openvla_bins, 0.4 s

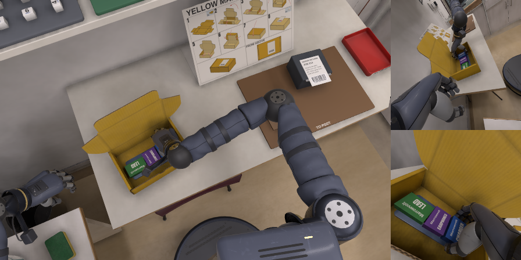R -113 68 1096, -1 36 93, -53 -79 30, 63, tips 15 7 125, 21 85 125, 4 86 125, -13 85 122, -28 87 109. L -380 188 909, 0 35 94, -67 69 -26, 31, tips 15 -24 124, 21 -70 126, 4 -69 125, -13 -70 122, -28 -72 109. Base. Camera 1945, 0 -35 -94

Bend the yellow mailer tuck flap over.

129 120 108 128 128 128 168 128 128 128 128 128 128 128 128 128 128 128 128 128 128 128 128 128 128 128 128 128 82 128 128 128 128 128 128 128 128 128 128 128 128 128 128 128 128 128 128
